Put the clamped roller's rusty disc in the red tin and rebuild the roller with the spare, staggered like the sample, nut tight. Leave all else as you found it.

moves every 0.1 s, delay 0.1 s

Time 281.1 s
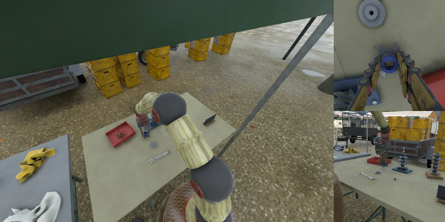C546 R455695382499600500409499459032e503562312

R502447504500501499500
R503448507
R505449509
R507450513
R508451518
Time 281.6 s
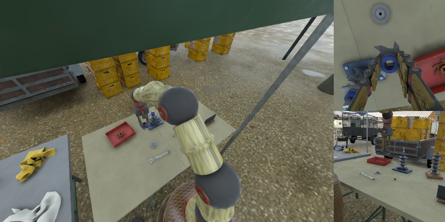C546 R457668386500600500409500459033e509554306

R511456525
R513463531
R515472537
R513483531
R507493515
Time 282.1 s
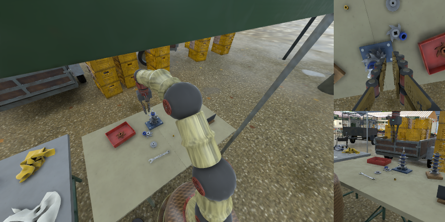C546 R463650403500600500409500460003e511555313

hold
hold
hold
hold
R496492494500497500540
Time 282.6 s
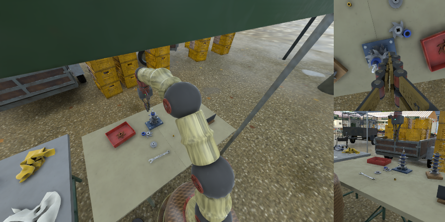C546 R463650403500600500409500460000e511555313

R489487486500493501540
R479492475500489501540
R473505469500486500540
R477525474500485500540
R485542483500485500540
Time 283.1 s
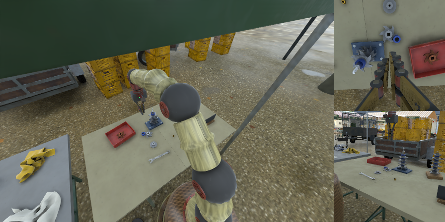C545 R452652392500600500419500441009e508553308

R493551491500485500540
R496552494500485500500
R498552495500486501500
R499550496500487501500
R500548497500488501500
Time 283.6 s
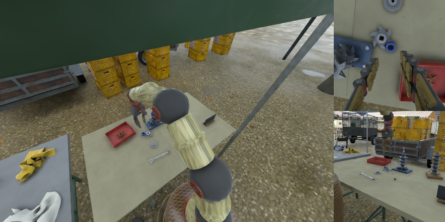C546 R449681388500600500438500422048e502561313

R500545498501489500500
R501538499501491500500
R501529499500493501500
R502520498500496501500
R502513499
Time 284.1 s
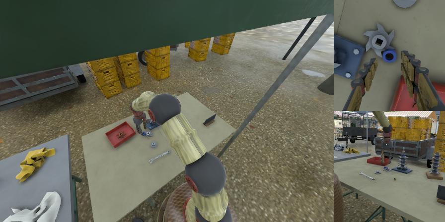C546 R449701388500600499451500413048e498570318

R501505499
hold
hold
hold
R501506500500500500497
R500512501
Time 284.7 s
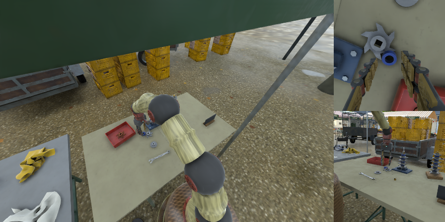C546 R449703388500600500451500413048e497571320

R500514501
R500509500
R501504499
hold
hold
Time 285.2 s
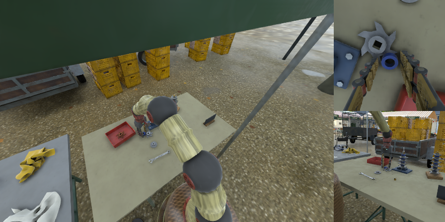C546 R448709388500600500451500413045e496574321

R501498499500500500460
R501498499500500500460
R501498500501500500460
hold
hold
R501498499500500500461
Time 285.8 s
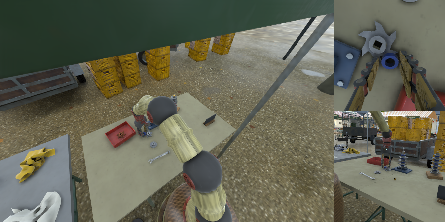C546 R448709388500600501451501413035e496574321

hold
hold
hold
hold
hold
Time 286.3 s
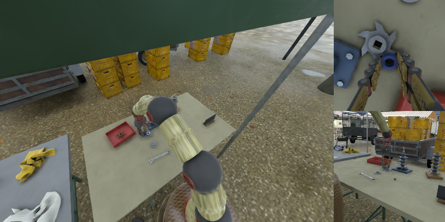C546 R448709388500600501451501413032e496574321

hold
R501490499500501500500
R502481499500504500500
R504480499500508501500
R507485499500511500500
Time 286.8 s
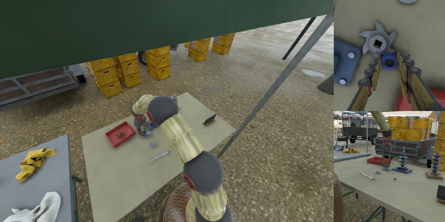C546 R449704388500600501447501415032e497571319

R510492499499514500500
R512496500499516500500
R512498500500516500500
R512497499500516500500
R512498498500516500500
